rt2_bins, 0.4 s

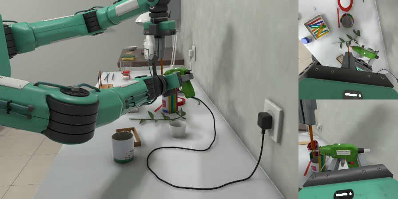R 734 240 182, 68 73 -3, 69 -63 37, 52. L 652 294 263, 0 0 -100, 84 -55 0, 1. Base. Camera 636 -801 438, -3 95 -30, 100 2 -4

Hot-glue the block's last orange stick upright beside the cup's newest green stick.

0 128 128 128 128 127 129 130 128 128 121 128 128 128 254 128 128 128
